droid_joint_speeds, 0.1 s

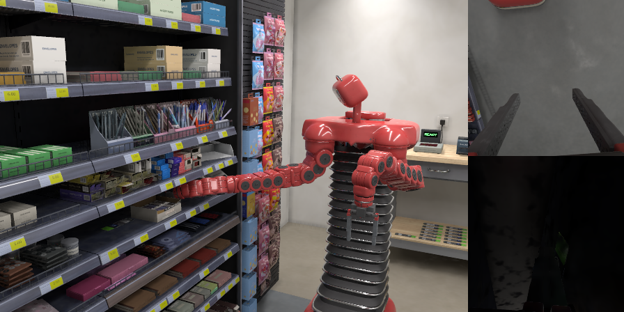R joints 48 28 -5 2 -65 -12 -22, 648 -828 26, 30 -92 -24, -8 22 -97, 0. L joints 47 37 -29 5 21 -40 20, 654 169 10, 0 0 -100, 0 100 0, 80. Torso joints 476. Camera 2225 481 633, -86 -47 -20, -48 88 0

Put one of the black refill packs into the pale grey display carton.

[0.30, 0.04, -0.21, -0.04, 0.13, -0.05, -0.07, 1.00, 0.00, 0.00, 0.00, 0.00, 0.00, 0.00, -0.01, 0.00, 0.002]
